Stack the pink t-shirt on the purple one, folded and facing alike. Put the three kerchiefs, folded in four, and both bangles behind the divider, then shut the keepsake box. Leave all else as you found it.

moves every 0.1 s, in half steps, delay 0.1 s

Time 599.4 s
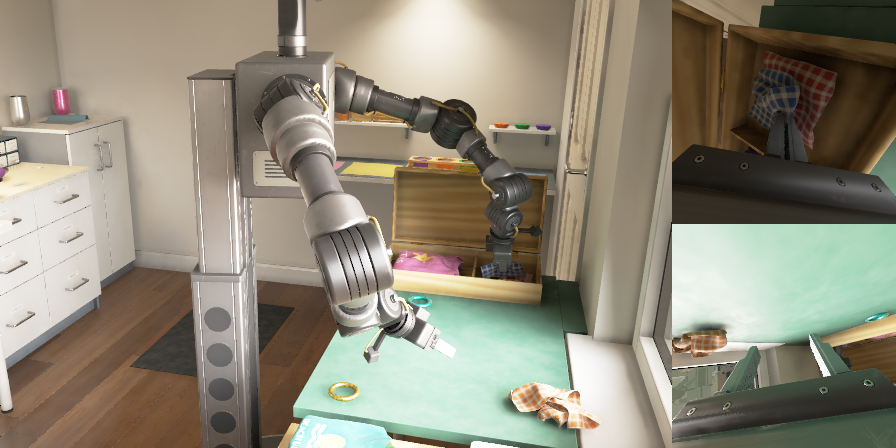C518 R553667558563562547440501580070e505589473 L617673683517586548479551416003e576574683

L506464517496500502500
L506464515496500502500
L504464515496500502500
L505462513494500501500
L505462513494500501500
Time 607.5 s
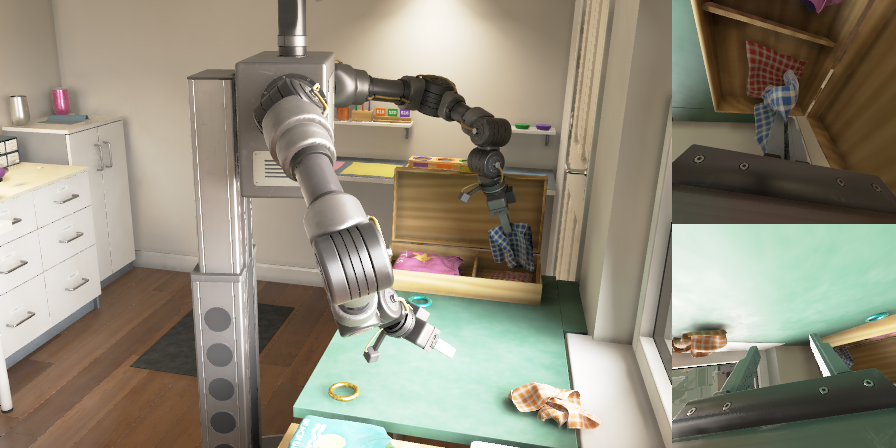C518 R553667558563562547440501580070e505589473 L619647685538591517521474594003e570561725

hold
hold
hold
hold
hold
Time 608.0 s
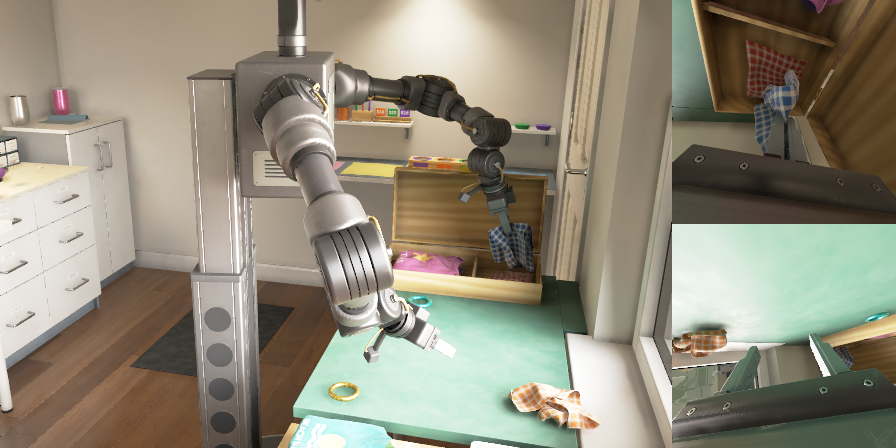C518 R553667558563562547440501580070e505589473 L619647685538591517521474594003e570561725

L500500504500498498500
L497502508502498498500
L490506515506498499500
L486510520508498499500e502494500
L481512526510498499500e502492498
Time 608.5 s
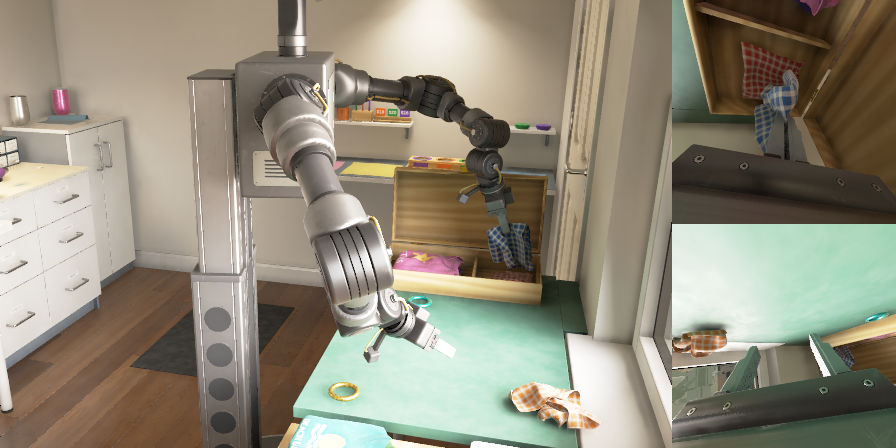C518 R553667558563562547440501580070e505589473 L618648687539590520519471594003e570561725

L480512530512498497500e504486496
L482512534512498497500e502490498
L484512534512498497500
L490512535510498499500
L494512534508498499500
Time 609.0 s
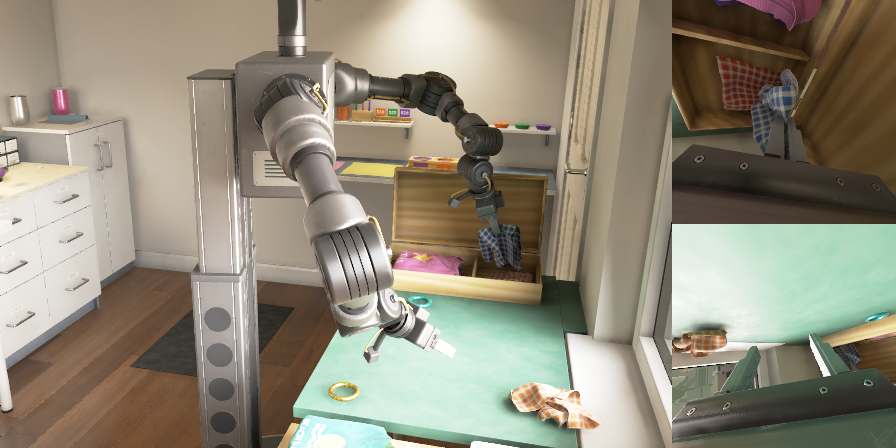C518 R553667558563562547440501580070e505589473 L614651695540587529517462591003e570559725

L500510534506498499500
L500510534506498499500
L502510532506500499500
L502510530506500499500
L501512522
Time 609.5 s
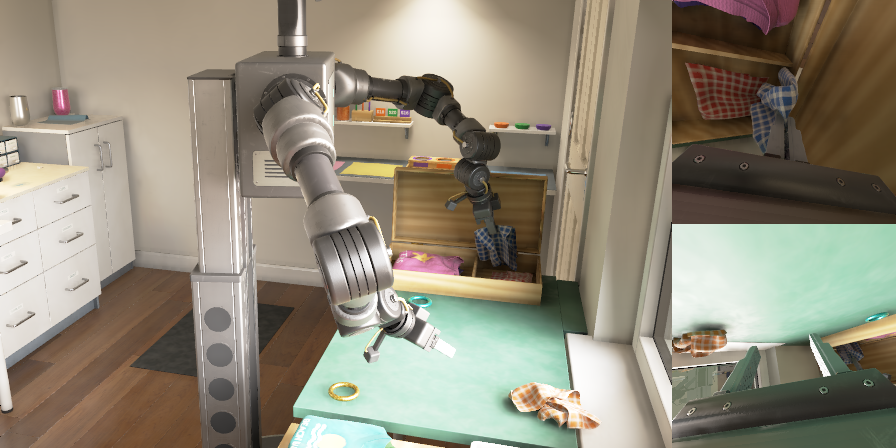C518 R553667558563562547440501580070e505589473 L614654703541585534516456589003e568561727

L500516516502498498500
L503518508502498498500
L503518506
L502516502502500500500
L502516502
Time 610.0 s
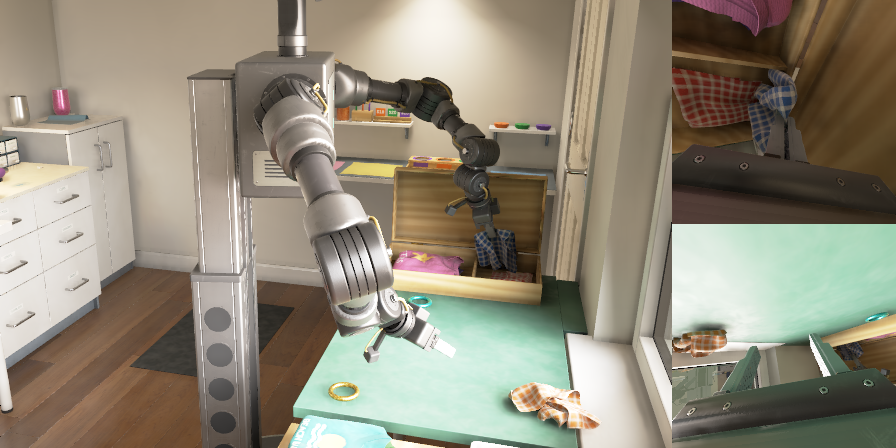C518 R553667558563562547440501580070e505589473 L614658707541583537515454588003e568564728

L503514494502500502500
L506510487504498504500
L508506481505498509500
L509504477505498509500
L507504477505498509500
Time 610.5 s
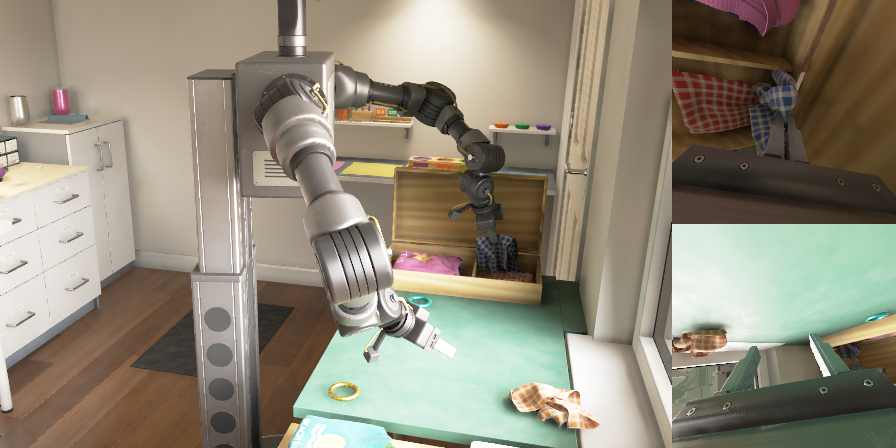C518 R553667558563562547440501580070e505589473 L616661704537584540516452586003e570567721

L507504477505496509500
L509504479503496508500
L507506477503498508500
L507508477503498506500
L505512474503498506500e511506457
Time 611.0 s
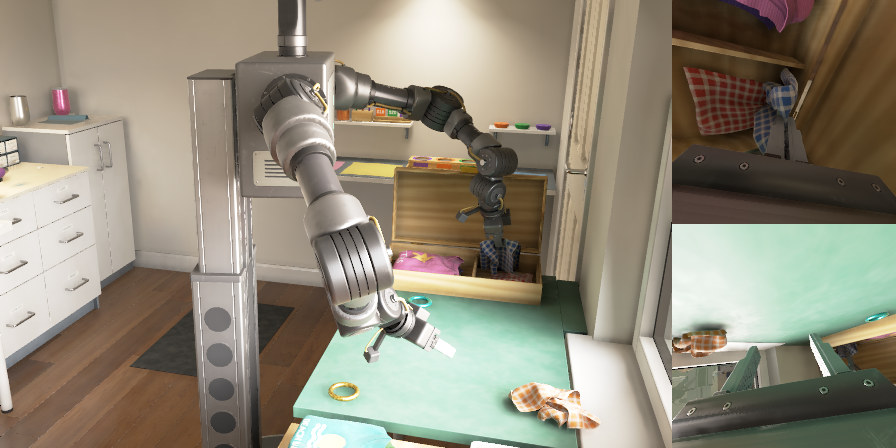C518 R553667558563562547440501580070e505589473 L618662698530585543518451585003e573568713

L505512476504498504500e511502455
L505512476504498504500e512498453
L505512476504498504500e509502455
L505512476504498504500e507504455
L505514474501498506500
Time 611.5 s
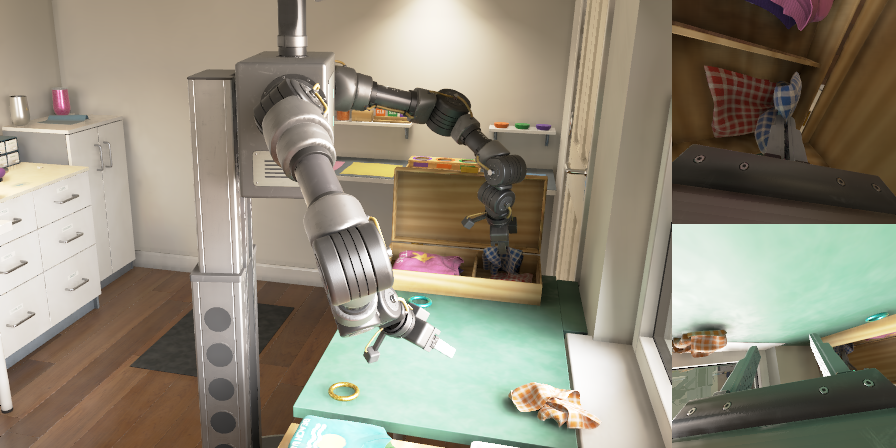C518 R553667558563562547440501580070e505589473 L619665692525585546518449584003e576569702

L505514474501498506500
L503516476
L501516476502500504500
L501518478502500504500
L501518478502498504500
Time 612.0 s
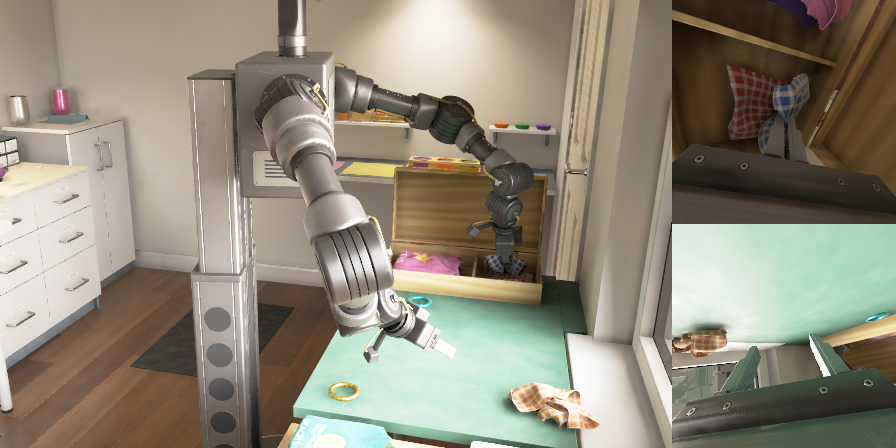C518 R553667558563562547440501580070e505589473 L620669686521586547520449584003e577572691

L501518478
L501518478502500502500
L500520482502500504500
L500518484
L499518490
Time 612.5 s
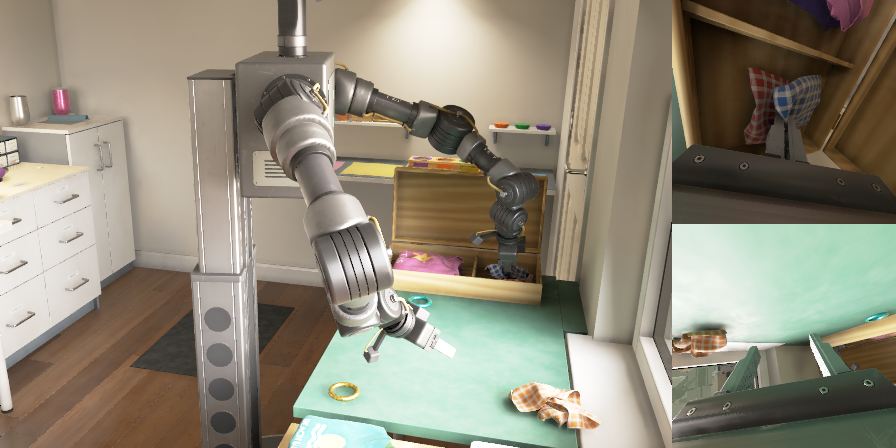C518 R553667558563562547440501580070e505589473 L620674681518586549520449583003e575577682

L497516492
L498512496
hold
L500502500
hold
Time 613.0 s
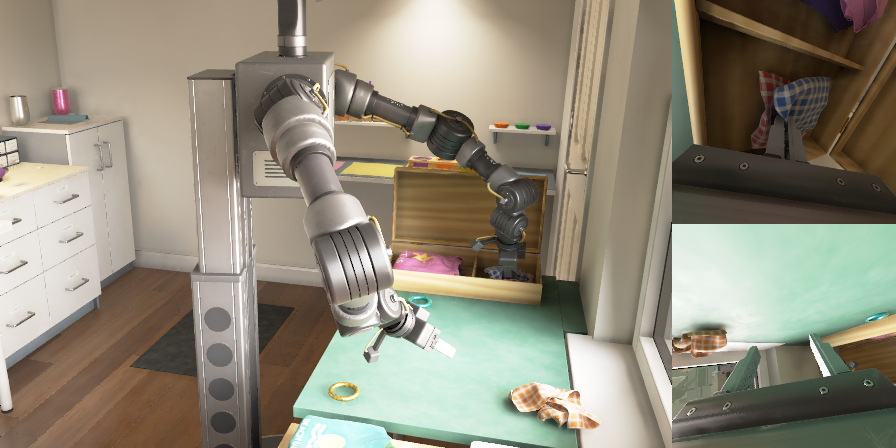C518 R553667558563562547440501580070e505589473 L620677679518586549521449583003e574580679

hold
L500500500500500500513
hold
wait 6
L500498498
L498496496
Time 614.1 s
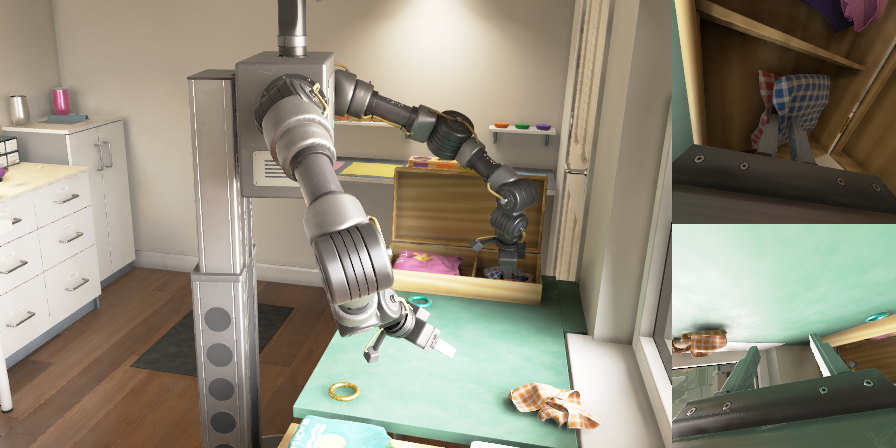C518 R553667558563562547440501580070e505589473 L620677679518586549521449583016e574580679

L497494494
L495492489
L495490487
L496488483
L496486483
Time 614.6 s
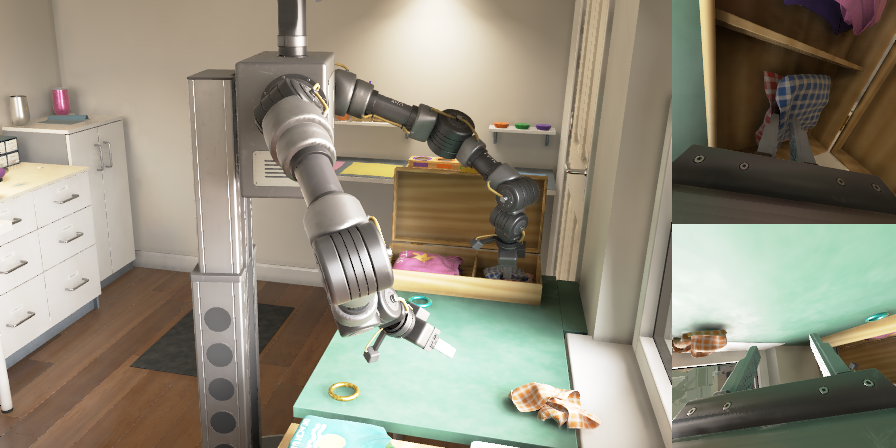C518 R553667558563562547440501580070e505589473 L619675677518586549521449583016e575579678

L494486481
L492482483
L492476481
L492468481e507472495
L490464481e509462491
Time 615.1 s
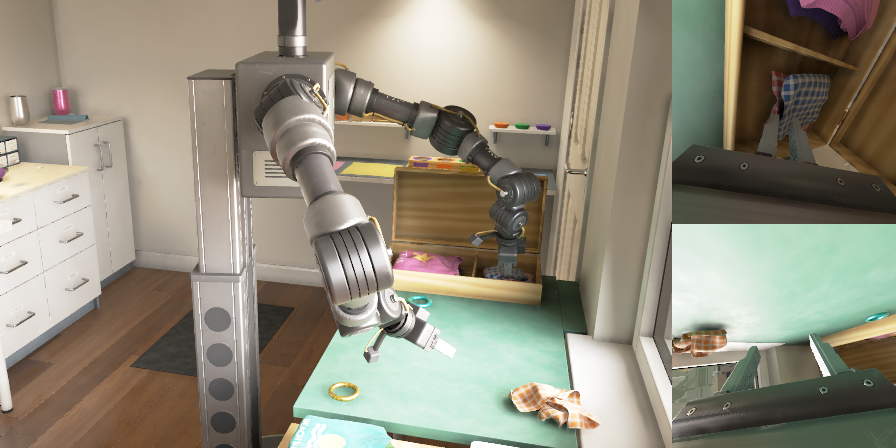C518 R553667558563562547440501580070e505589473 L617670671518586548521449583016e576575676

L488460479496504502500e514452502
L484456478489508505500e516444522
L480452480483512506500e515432542
L476448479479516508500e514426548
L474450479477516509500e510434554
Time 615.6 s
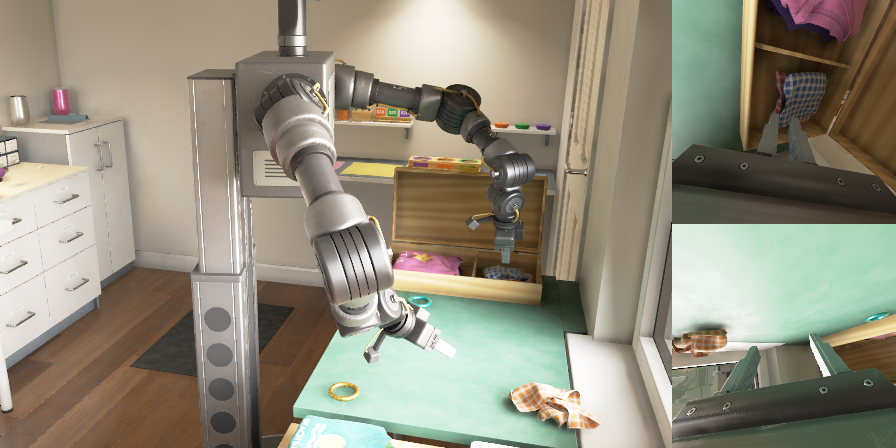C518 R553667558563562547440501580070e505589473 L614659666518590540527456586016e579564680

L476454479479516510500e504446555
L482462482481514506500
L487478488489508505500
L495490495494504503500
hold
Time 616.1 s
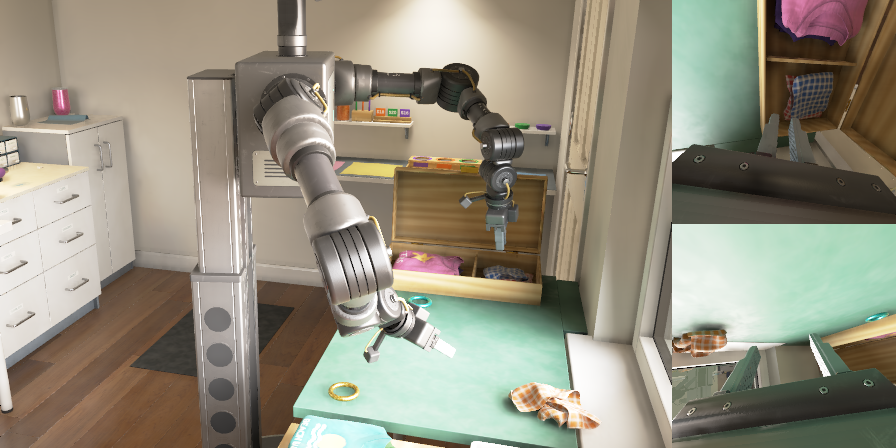C518 R553667558563562547440501580070e505589473 L609650662517596524539471587016e579551692

hold
hold
R500500500500500500460 L498500498500500500514
L497500494498502500500
R505500495496500500500 L492500483496506500500
R507500491492498497500 L485498472494510501500
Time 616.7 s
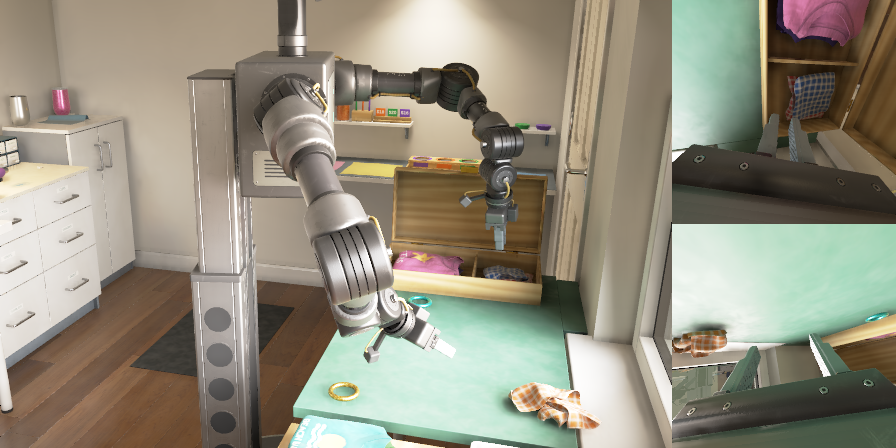C518 R553667558563562547440501580066e505589473 L608650661517596523540472587016e579551693

R510500487488498497500 L475498457490518501500
R512500483486496496500 L468496444486522502500
R514498482484496496500 L463496435482526502500
R516498480482496496500 L462496431482526502500
R516500480482496496500 L460496429480528502500e500500502
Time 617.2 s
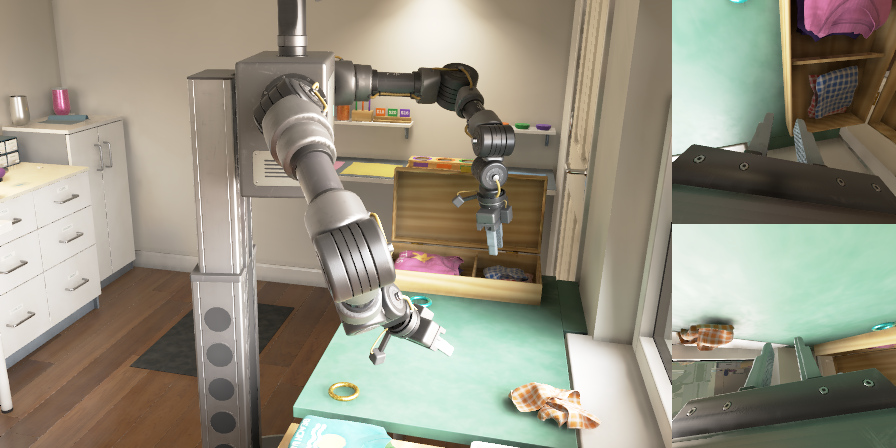C518 R555667554564565542438510578030e506587472 L602649650519598511553480582030e579551693

R517500478482496496500 L460496429482528502500
R517500478482496496500 L462494429482528502500
R514498480482496496500 L460494429482526502500
R516500480482496496500 L460496431480526502500
R516500480480496496500 L460496431480526500500
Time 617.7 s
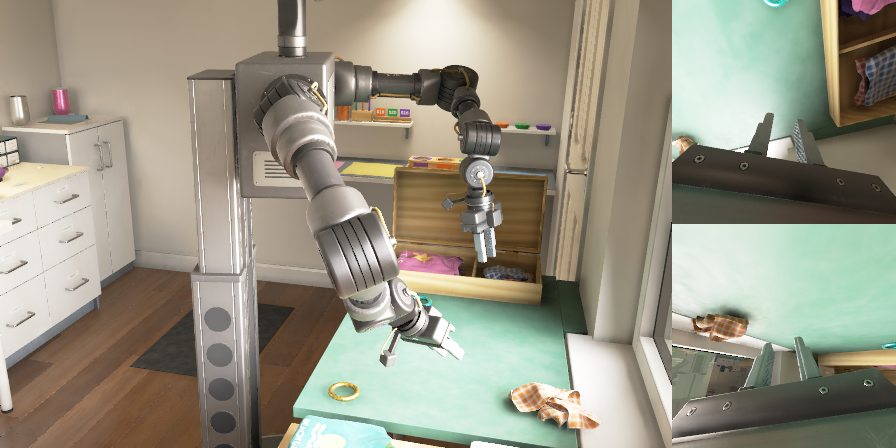C518 R560667549565568534436524573030e507585471 L592648632517598491572494569030e579552693

R519504478476496497500e516494504 L458496431480524496500e499514492
R516504480476496497500e518494504 L458496431481522494500e499514488
R519504478476496497500 L460496431479520491500e499522492
R517504478474496499500 L460498433479520489500e499530494
R519504478472496499500 L458498433479520489500e497530488
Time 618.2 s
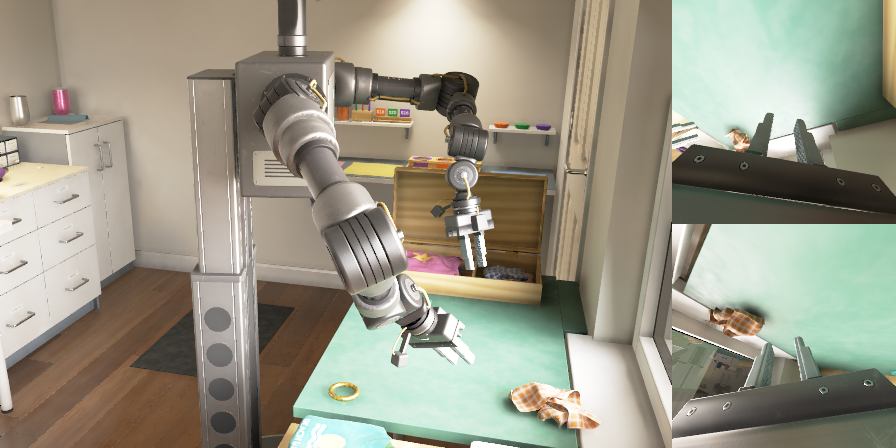C518 R565668543566572522434541563030e511584472 L581647613518593469586501552030e579558690

R519504478472496499500 L458496431477518489500e496532485
R519504478474498497500 L458496433477518489500e495532487
R519504478474496497500 L458496433477518489500e493540489
R519506478474496499500 L459498437477518489500
R519504478474496501500 L465498441475514489500
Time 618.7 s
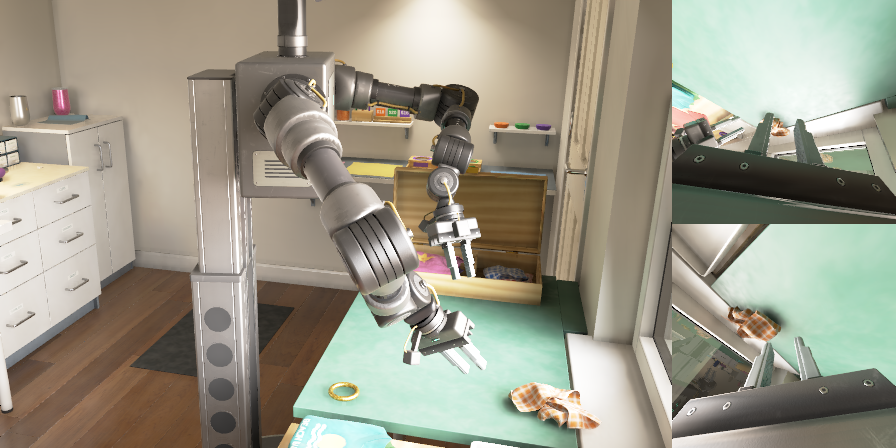C518 R569669537566574507433556549030e515585474 L570647595519584449593501537030e578568686

R518504482476496501500 L472498450471508489500
R518506482475496503500 L475498457467504488500
R520506482475496503500 L480500463463500488500e467586540
R520506484477494505500 L486500468463498488500e459592541
R518506484477494505500 L487500472463496488500e451596539
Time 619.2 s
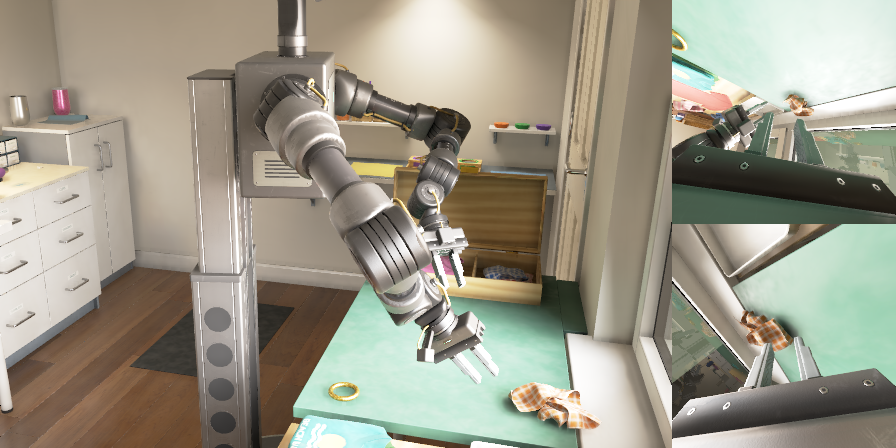C518 R574671532565576493430563533030e520584477 L564646583524565428595500532030e571587693

R516506484479496506500 L489500477465496488500e448592528
R512504487483496506500 L490500481469496488500e453574519
R509502491487496505500 L493500487477498491500e465554510
R507502495492498501500 L497498492487498494500
L498500496492498497500
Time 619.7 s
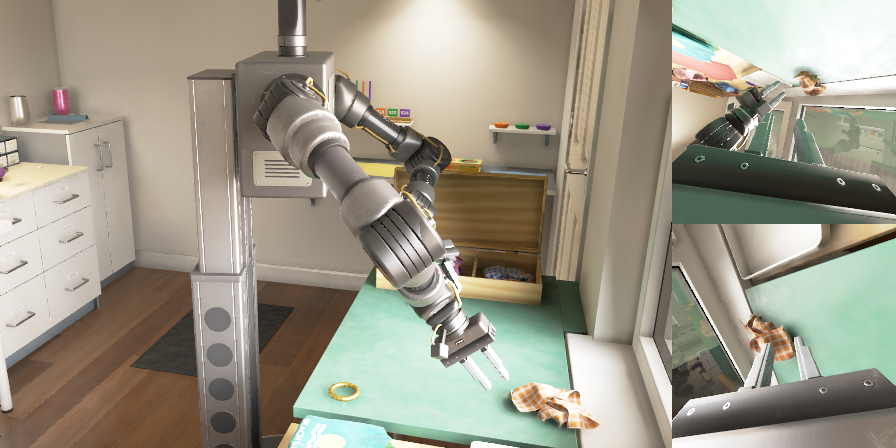C518 R578672529562577484426564520030e524584478 L561646578531543415594500534030e562603697

hold
R498500500500500502500
hold
R500500500
hold
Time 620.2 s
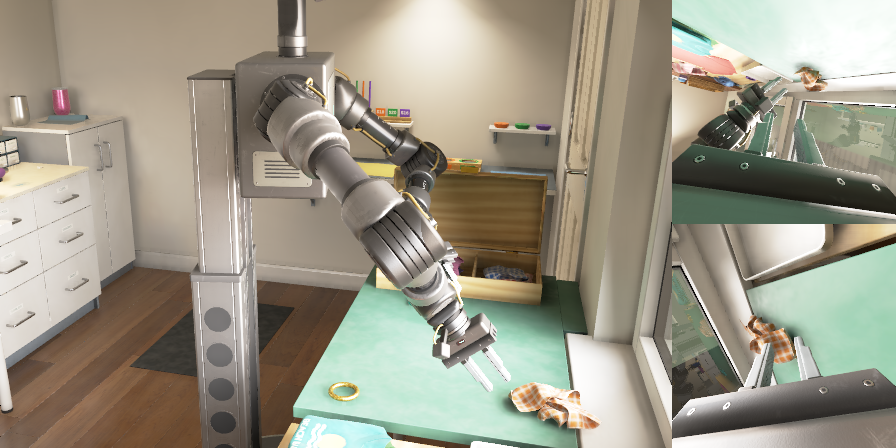C518 R578672529562577484426564520030e524584479 L561646578532541415594500535030e561604697

R502502498500500500488
R504504498500498498500
R508510497500494498500
R515518496498490498500
R521524494498486496500
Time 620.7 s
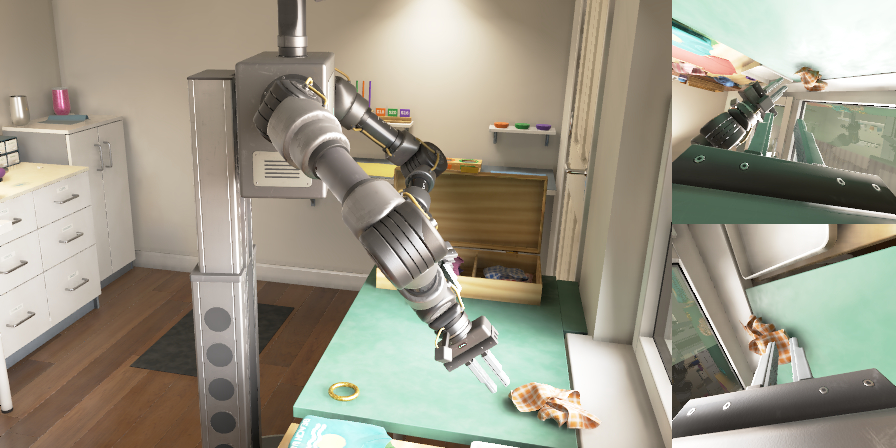C518 R579674528563576485426565518018e524584479 L561646578532541415594500535030e561604697

R521526494500484496500e509502507
R521526494500486496500
R519522496500490498500
R517520496
R514516498
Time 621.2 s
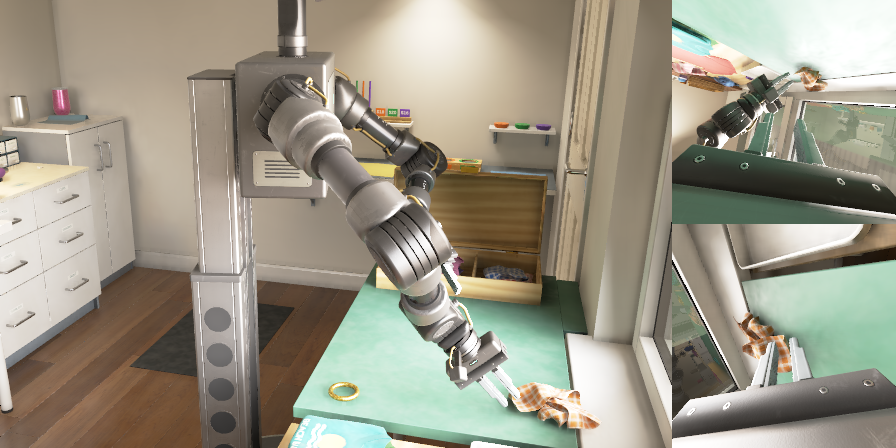C518 R584680527566574492426567510018e526585480 L561646578532541415594500535030e561604697

R512516499
R512516499
R512512497
R508508499
hold
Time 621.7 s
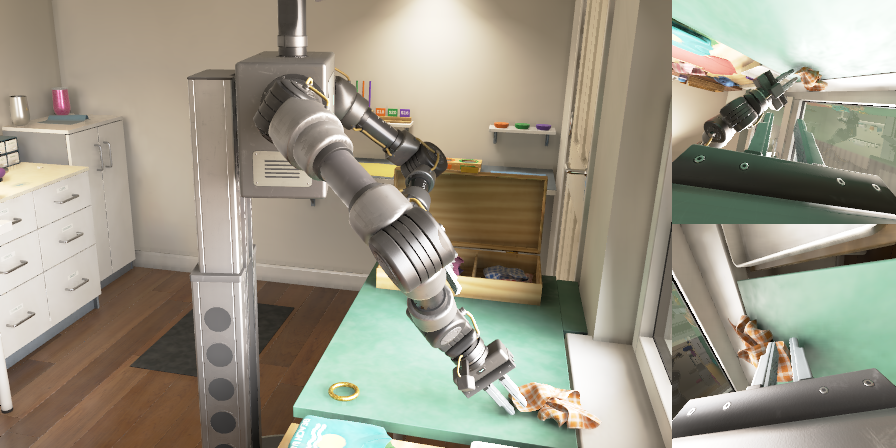C518 R588684527566575492426567510018e527587482 L561646578532541415594500535030e561604697

hold
hold
R502500500
R504502500
hold
R502502500
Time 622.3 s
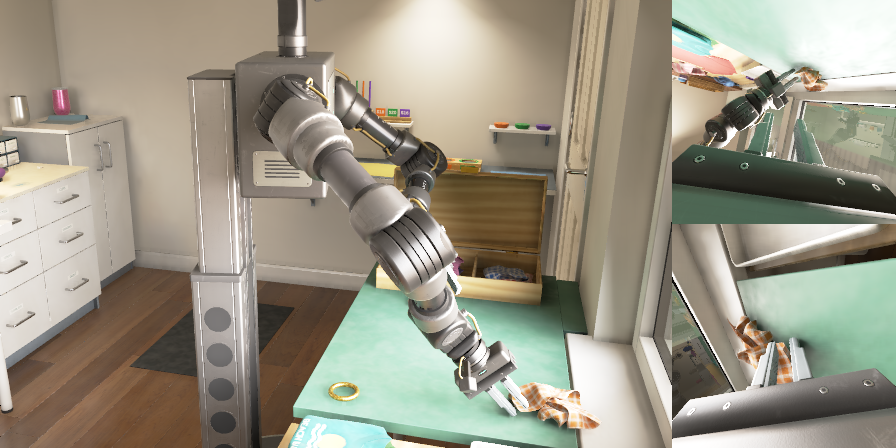C518 R588684527566574492426567510018e528588483 L561646578532541415594500535030e561604697

hold
hold
R500502500500500500495
hold
hold
R502500500500498500496
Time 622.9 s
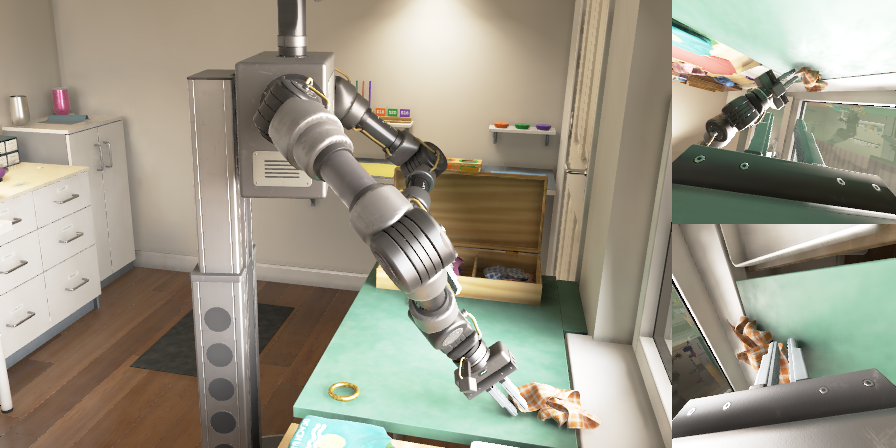C518 R588685527566575492426567510013e528588483 L561646578532541415594500535030e561604697

hold
R500500500498500500497
hold
R500500500500500500497
hold
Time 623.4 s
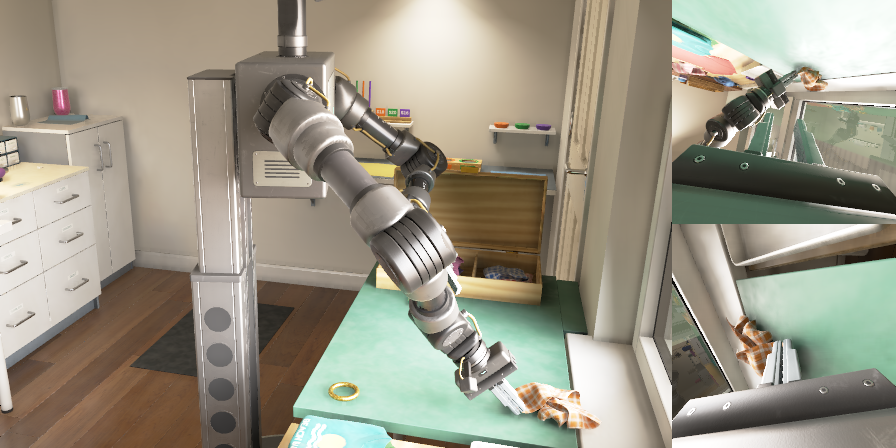C518 R589685527566574492426567509001e528588483 L561646578532541415594500535030e561604697

hold
R500500500500500498505
hold
R500500502500500500500
hold
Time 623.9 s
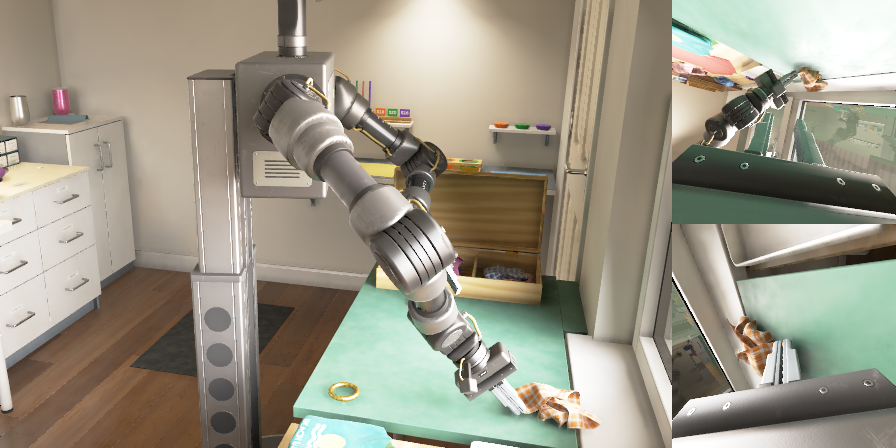C518 R589685526567574492427567509002e528588483 L561646578532541415594500535030e561604697

R500498500
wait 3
R500498500
R500496500
R502488500502502504500
R506478501503502506500
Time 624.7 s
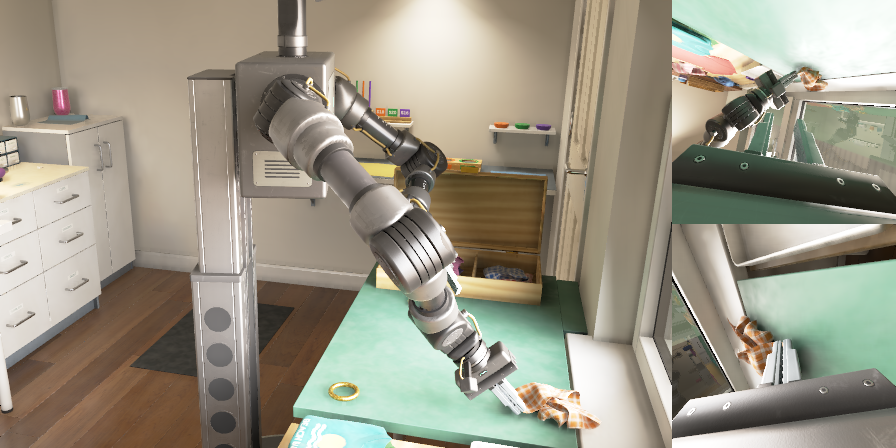C518 R589684526566574492426567509002e528588483 L561646578532541415594500535030e561604697

R508466501505504509500
R508460501505506511500
R510452501507506513500e513460491
R512448501506506515500
R512446499506506517500
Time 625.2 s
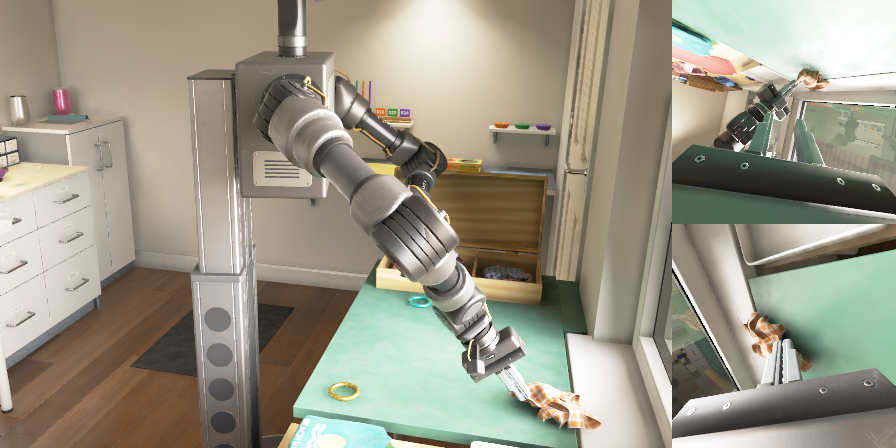C518 R591675527559580493421560515002e529578480 L561646578532541415594500535030e561604697

R512444499506506517500
R508446501506506515500
R506446503506506515500
R504446504506504515500
R503444506508500515500
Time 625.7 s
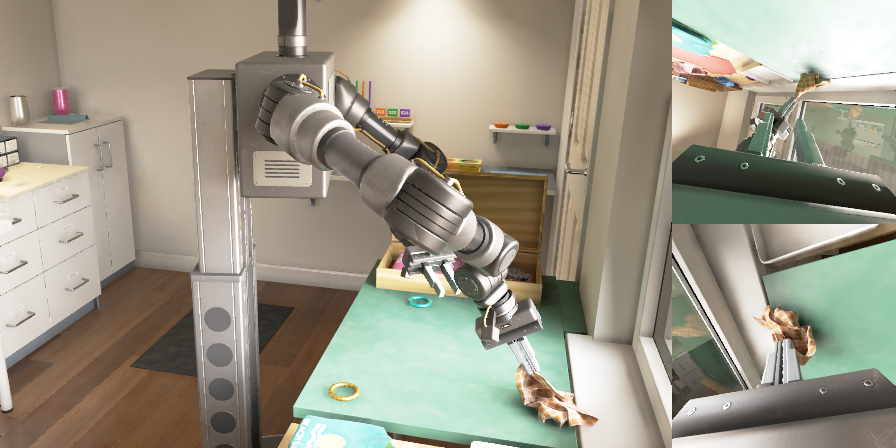C518 R593662527549587495416549522002e533571479 L561646578532541415594500535030e561604697

R499444508509500513500
R495444507509500513500e510458501
R493444509507498513500e510456499
R495444509507498513500e508458499
R495444511509498513500
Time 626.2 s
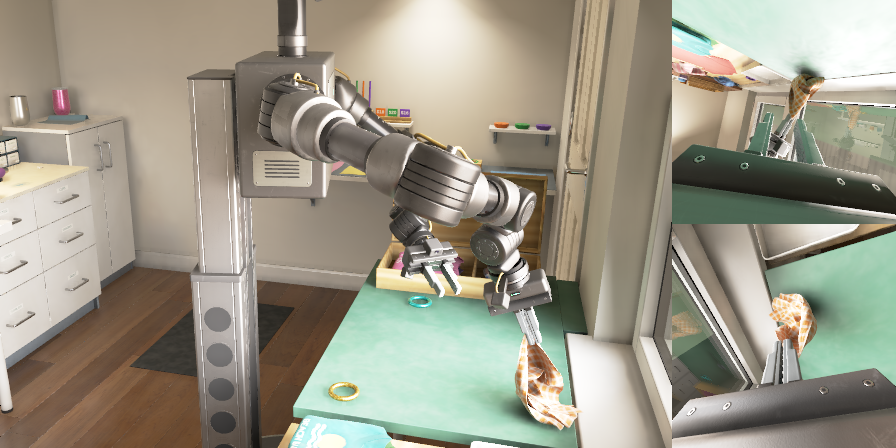C518 R592646529538592502410537524002e536558479 L561646577532541415594500535030e561604697

R495444509509498511500
R495444509509498511500
R493444509509498513500
R493442511509498513500
R490444515509500513500
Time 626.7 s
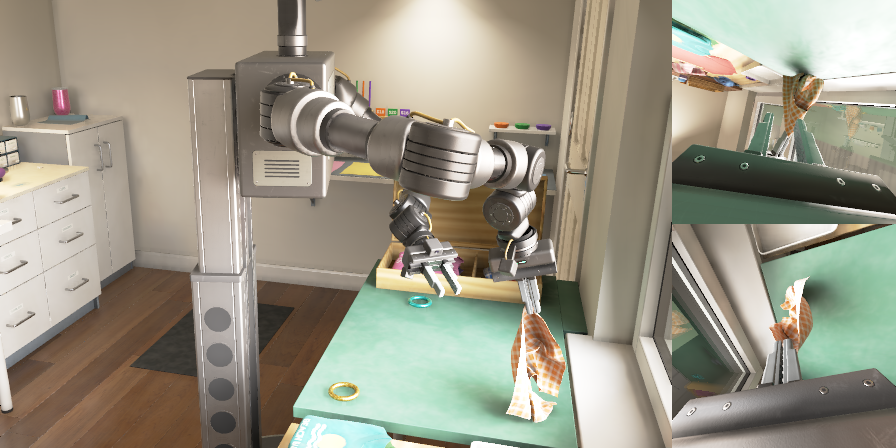C518 R591633531529595509407526525002e536552478 L561646577532541415594500535030e561604697

R486446516509500511500
R482448520511500511500
R480448520511500511500e498466502
R479448522511502513500e500458502
R479448524511502513500e500456504
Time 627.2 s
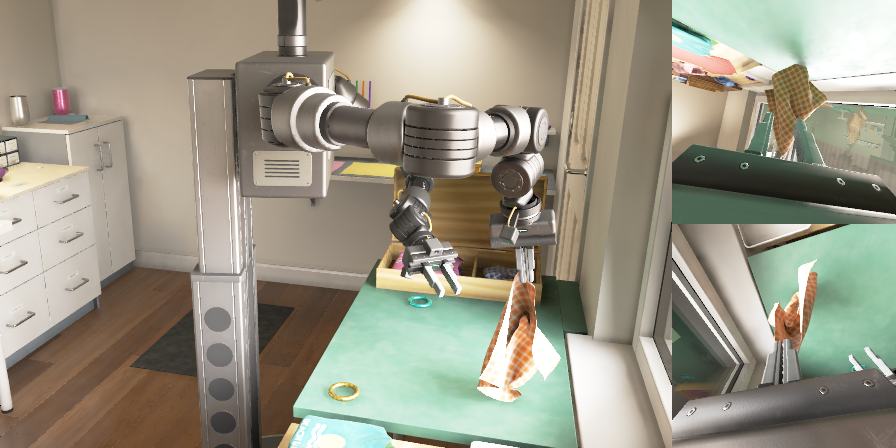C518 R587620535520597517405515527002e535544478 L561646577532541415594500535030e561604697

R477448523511500513500e496464500
R475452523511500511500e494464501
R475452523509500509500e492458501
R475458525507498505500e492466501
R475462525506496503500
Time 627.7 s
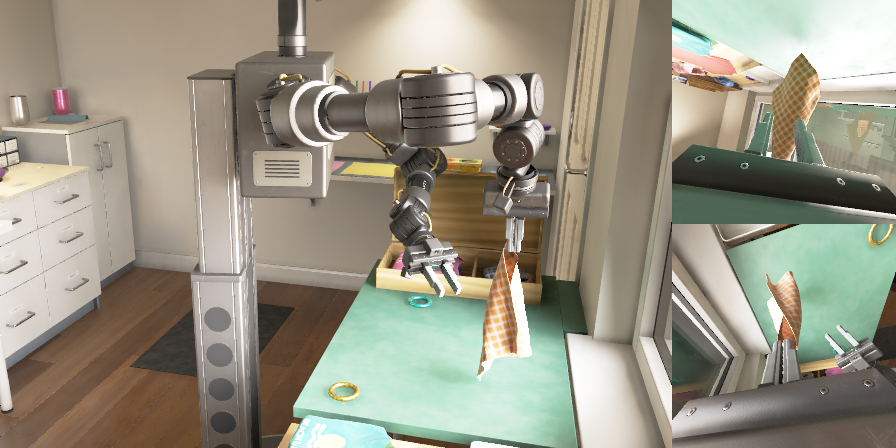C518 R581607541510596525404503529002e534534479 L561646578532541415594500535030e561604697

R477472521504496502500
R482480514
R489490509502498500500
R495494505502498500500
hold
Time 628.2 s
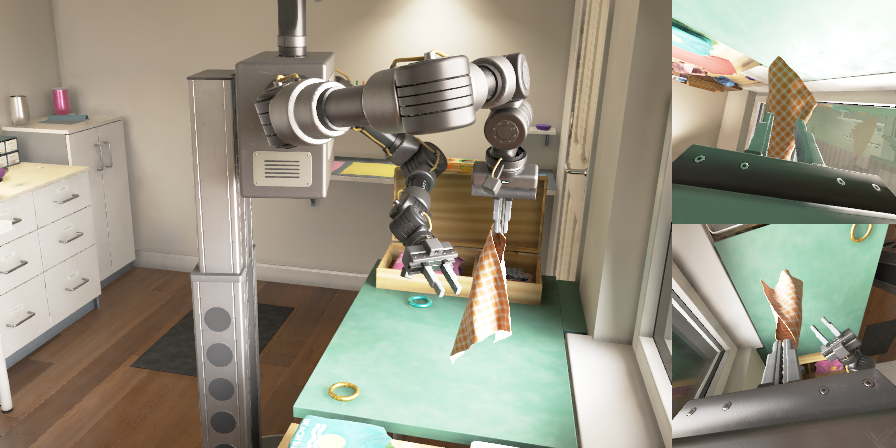C518 R576600545508596528404500526002e533530478 L561646578532541415594500535030e561604697

hold
hold
hold
hold
hold
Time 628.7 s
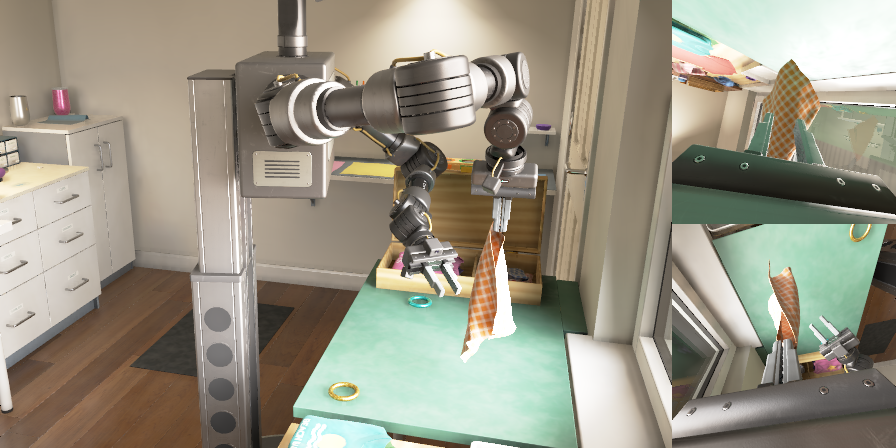C518 R576600546508596529403500526002e533530478 L561646578532541415594500535030e561604697

hold
hold
hold
hold
hold
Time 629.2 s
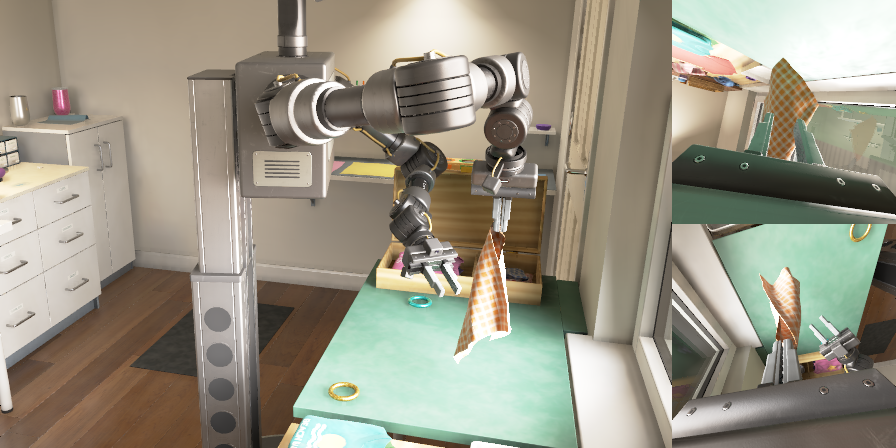C518 R576600546508596529403500526002e533530478 L561646578532541415594500535030e561604697

hold
hold
hold
hold
hold
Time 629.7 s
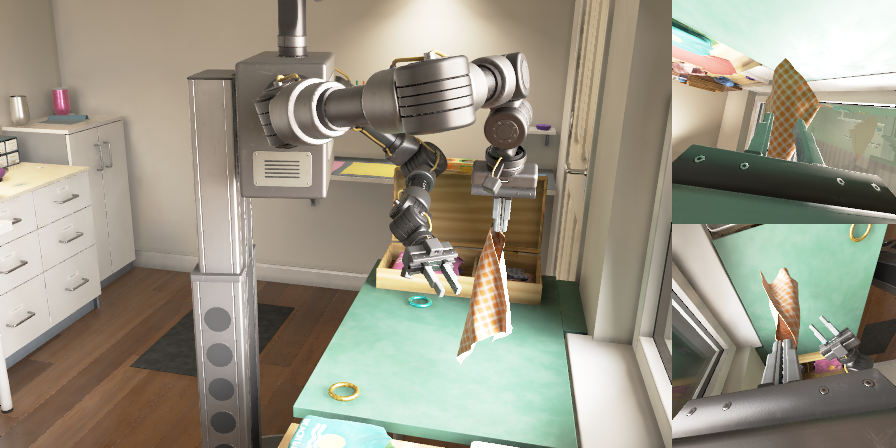C518 R576600546508596529403500526002e533530478 L561646578532541415594500535030e561604697

hold
hold
hold
hold
hold
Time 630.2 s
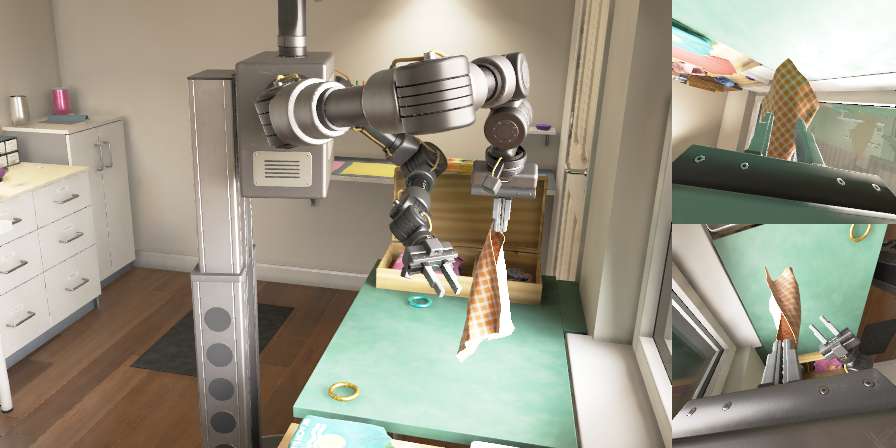C518 R576600546508596529403500526002e533530478 L561646578532541415594500535030e561604697

hold
hold
hold
hold
hold
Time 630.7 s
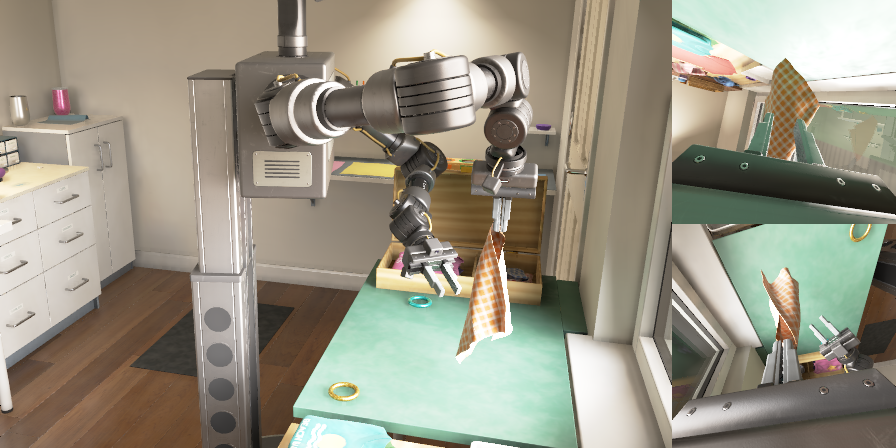C518 R576600546508596529403500526002e533530478 L561646578532541415594500535030e561604697

hold
hold
hold
hold
hold
